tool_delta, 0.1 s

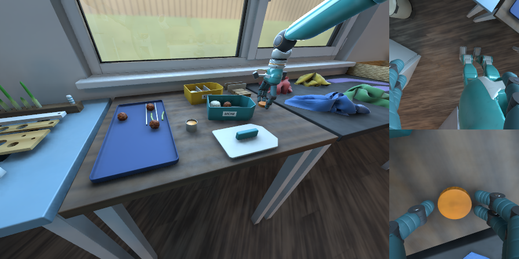R 324 247 562, 0 100 -1, 9 1 100, 53, tips 0 -36 146, 12 35 146, -12 35 147. L -303 -159 -126, 0 100 0, 70 0 72, 126, tips 0 75 145, 12 -74 147, -12 -74 147. Base. Head -46 36. Camera 265, 0 58 81, 100 0 0

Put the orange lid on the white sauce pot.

R500500501500500500499t500502500i500498500m500498500 L500500500
